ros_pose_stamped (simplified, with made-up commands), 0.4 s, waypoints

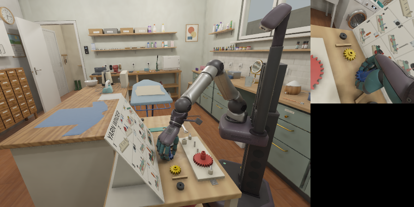R 335 581 16, 0 0 -100, 31 95 0, 32, tips 16 23 124, 21 68 125, 3 73 126, -12 64 122, -28 67 109. Base. Camera 132 1104 469, 43 -84 -33, -90 -44 -4
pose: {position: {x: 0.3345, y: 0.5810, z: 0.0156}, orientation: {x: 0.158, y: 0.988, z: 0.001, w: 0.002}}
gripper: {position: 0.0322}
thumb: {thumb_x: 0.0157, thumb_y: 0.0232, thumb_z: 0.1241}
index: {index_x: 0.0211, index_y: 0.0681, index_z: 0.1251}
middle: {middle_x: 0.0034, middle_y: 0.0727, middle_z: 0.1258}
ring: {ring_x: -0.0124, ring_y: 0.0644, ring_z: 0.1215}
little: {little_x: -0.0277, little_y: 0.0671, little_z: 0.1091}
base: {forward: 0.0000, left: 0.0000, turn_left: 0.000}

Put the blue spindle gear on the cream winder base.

pose: {position: {x: 0.3243, y: 0.5692, z: 0.0502}, orientation: {x: 0.156, y: 0.988, z: 0.000, w: 0.001}}
gripper: {position: 0.0173}
thumb: {thumb_x: 0.0156, thumb_y: 0.0354, thumb_z: 0.1213}
index: {index_x: 0.0210, index_y: 0.0632, index_z: 0.1237}
middle: {middle_x: 0.0043, middle_y: 0.0650, middle_z: 0.1243}
little: {little_x: -0.0276, little_y: 0.0669, little_z: 0.1091}
